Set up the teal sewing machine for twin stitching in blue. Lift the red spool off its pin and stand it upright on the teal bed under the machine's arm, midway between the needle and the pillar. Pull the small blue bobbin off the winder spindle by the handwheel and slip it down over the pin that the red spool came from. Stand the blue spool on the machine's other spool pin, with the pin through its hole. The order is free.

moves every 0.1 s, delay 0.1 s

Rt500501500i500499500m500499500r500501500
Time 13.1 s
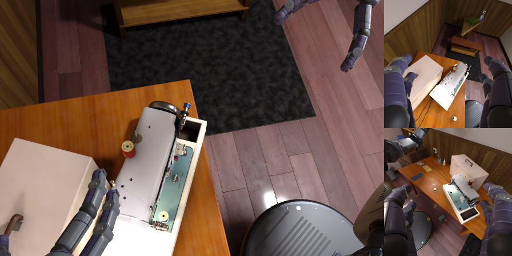C566 R565660372442547434422489561151t522413676i522587676m478587676r478413676e670714417 L449637273477553582592484536151t522588676i522412676m478412676r478588676e518690194

R493503501t500509500i500491500m500491500r500509500
R483509503500501500500t500512500i500488500m500488500r500512500
R471516504499502500500t500511500i500489500m500489500r500511500
R461522505499503500500t500507499i500490499m500490499r500510499
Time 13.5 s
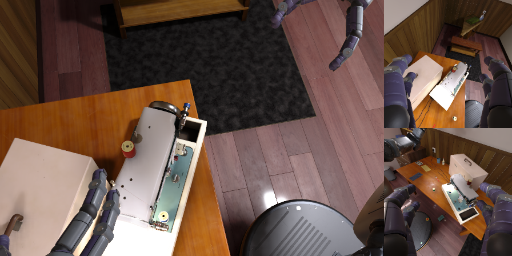C566 R558664373441547434423490562131t522425676i522575676m478575676r478425676e667715416 L450637273477553582592484536151t522588676i522412676m478412676r478588676e518690194

R457528502499504499500t500505500i500489500m500489500r500511500
R458533498499504500500t500505500i500489500m500489500r500511500
R462537492499505500500t500507500i500488500m500488500r500512500
R467539487499505500500t500508500i500489500m500489500r500511500
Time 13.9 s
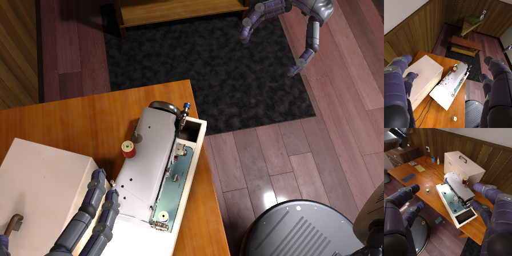C566 R539679372438546437426492567110t522432676i522562676m478562676r478439676e661720414 L449637273477553582592484536151t522588676i522412676m478412676r478588676e518690194

R473541482499504500500t500508500i500489500m500489500r500511500
R477543477499504500500t500508500i500488500m500488500r500512500
R481544474499505500500t500509500i500488500m500488500r500512500
R484544472499504500500t500509500i500488500m500488500r500512500
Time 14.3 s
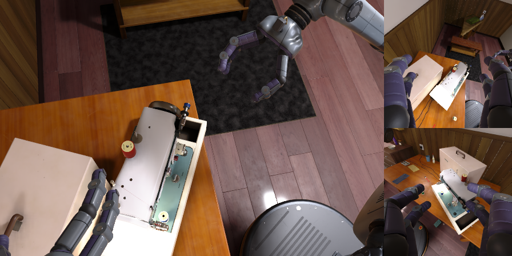C566 R528698362435546440430494571085t522443676i522547676m478547676r478453676e661728409 L449637273477553582592484536151t522588676i522412676m478412676r478588676e518690194

R485543471499504500500t500509500i500488500m500488500r500512500
R485543471499504500500t500511500i500488500m500488500r500512500
R485544472499504500500t500512500i500495500m500495500r500505500
R484544472498504500500t500512500i500495500m500495500r500505500
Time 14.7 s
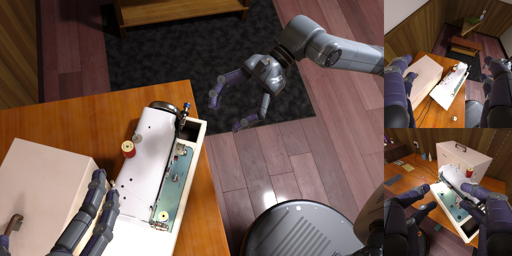C566 R522715351433545442433495574061t522455676i522535676m478535676r478465676e661734405 L449637273477553582592484536151t522588676i522412676m478412676r478588676e518690194

R484544472498504500500t500512500
R485544472499503500500t500505499i500488498m500488498r500512498
R485543472499503500500t500503500i500499500m500499500r500501500
R484543472499504500500t500502500
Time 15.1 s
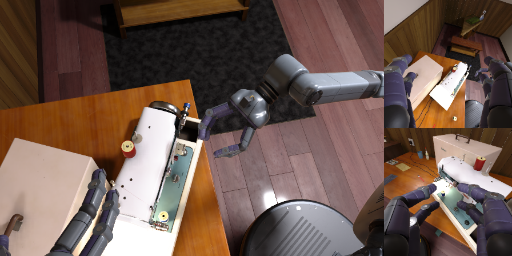C566 R514737337430544444437497577041t522467676i522527675m478527675r478473675e660744394 L449637273477553582592484536151t522588676i522412676m478412676r478588676e518690194

R484544472499504499500
R485544472499504499500t500501500
R484543473499504500500
R483541474499504500500
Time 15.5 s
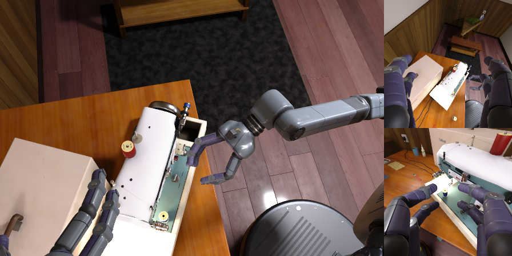C566 R506756324427544447441499581043t522469676i522531676m478531676r478469676e657753382 L449637273477553582592484536151t522588676i522412676m478412676r478588676e518690194

R481538476
R479534478500502500500
R478531480
R477528482
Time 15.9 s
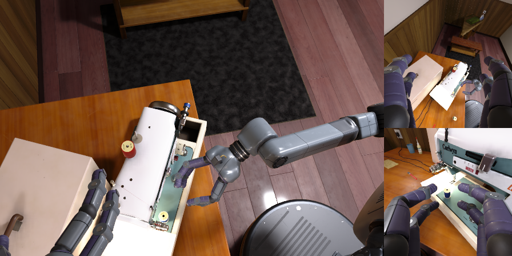C566 R497772314426544449443500582044t522469676i522531676m478531676r478469676e650757372 L449637273477553582592484536151t522588676i522412676m478412676r478588676e518690194

R479523485
R484516490
R490510494
hold
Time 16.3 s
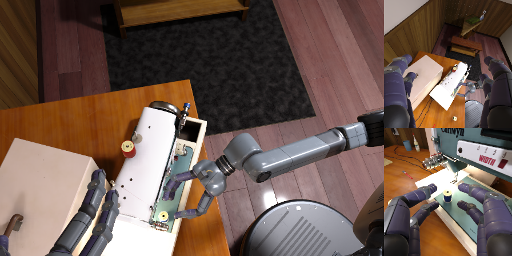C566 R490780309426544449443499582044t522469676i522531676m478531676r478469676e644758366 L449637273477553582592484536151t522588676i522412676m478412676r478588676e518690194

hold
hold
hold
hold
R493504495
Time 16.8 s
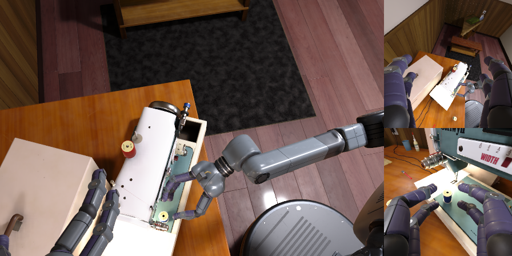C566 R490780309426544449444499583044t522469676i522531676m478531676r478469676e644758366 L449637273477553582592484536151t522588676i522412676m478412676r478588676e518690194

R486509490
R483510487499501500500
R483510488 L500500500
R487508491
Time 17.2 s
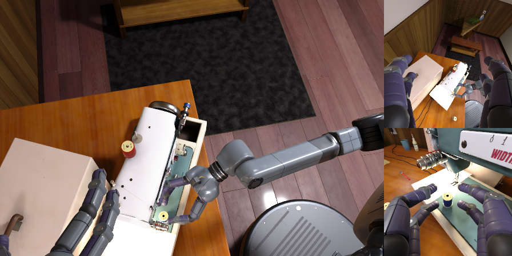C566 R484784304426544449444500583044t522469676i522531676m478531676r478469676e637758361 L449637273477553582592484536151t522588676i522412676m478412676r478588676e518690194

R492505494
R497502497
hold
R500500500
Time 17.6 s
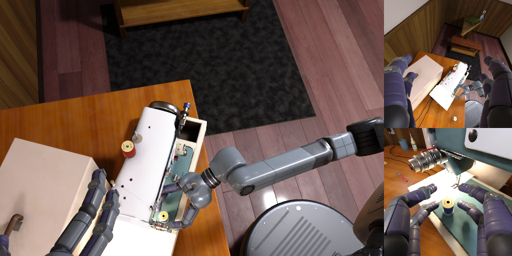C566 R480786302425544450444500583044t522469676i522531676m478531676r478469676e635758359 L449637273477553582592484536151t522588676i522412676m478412676r478588676e518690194

hold
Rm500492500r500508500
Rm500487496r500513496
Rm500487496r500513496
Rm500487496r500513496
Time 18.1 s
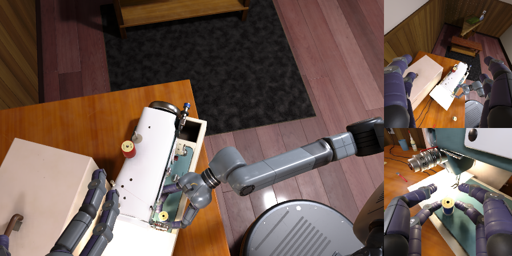C566 R480786302425544450444500583044t522469676i522531676m478522674r478478674e635758359 L449637273477553582592484536151t522588676i522412676m478412676r478588676e518690194

Rm500487495r500513495
hold
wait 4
R508491502
R519482504500499500500e515501512
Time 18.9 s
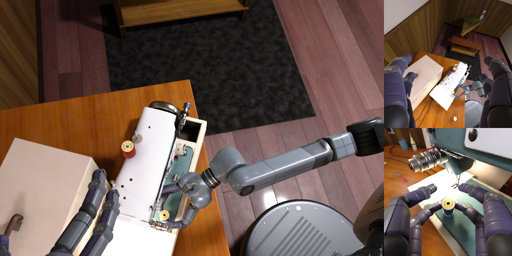C566 R481784302425543450444500583044t522469676i522531676m478521673r478479674e636758359 L449637273477553582592484536151t522588676i522412676m478412676r478588676e518690194

R533479503500498500500
R543478500500498500500
R548478499500498500500
R547475499500497500500
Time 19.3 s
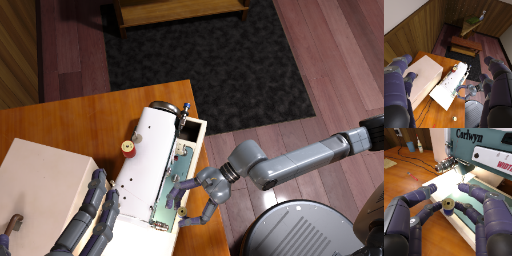C566 R499774303427544448442500582044t522469676i522531676m478521673r478479673e651760365 L450637273477553582592484536151t522588676i522412676m478412676r478588676e518690194

R540468504500496500500
R531461510499496500500
R517455515499497499500
R504451519500497499500e488488526
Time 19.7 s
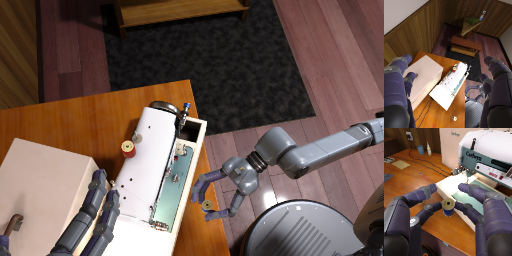C566 R513758307429544445439500579044t522469676i522531676m478521673r478479673e660757373 L450637273477553582592484536151t522588676i522412676m478412676r478588676e518690194

R497449521500497500500
R494450522500497500500
R493450522500497500500
R492451522500497500500
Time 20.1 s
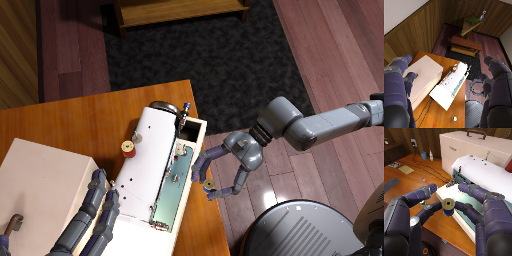C566 R511735316431544442436500576044t522469676i522531676m478521673r478479673e651751383 L449637273477553582592484536151t522588676i522412676m478412676r478588676e518690194

R486454524500497500500
R478459526500497500500
R469468527500497500500
R461477528500497500500
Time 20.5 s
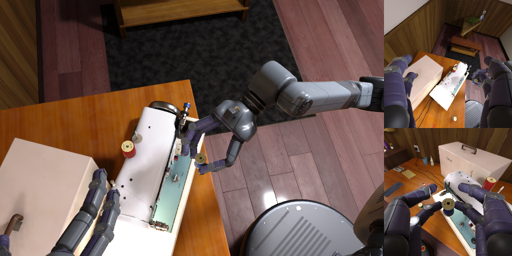C566 R501718327434544439432500573044t522469676i522531676m478521673r478479673e636742390 L450637273477553582592484536151t522588676i522412676m478412676r478588676e518690194

R456485528500497500500
R454491527500498500500
R454495525500498500500
R456498523
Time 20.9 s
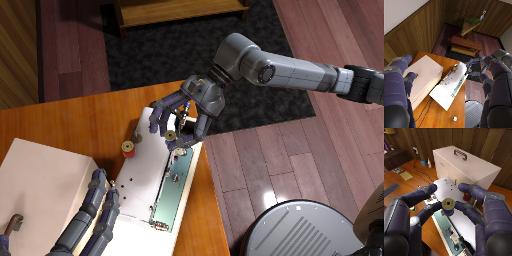C566 R481713339438544435428501570044t522469676i522531676m478521673r478479673e619732390 L449637273477553582592484536151t522588676i522412676m478412676r478588676e518690194

R460503519500500501500
R464506514500500501500
R472507510
R480507506
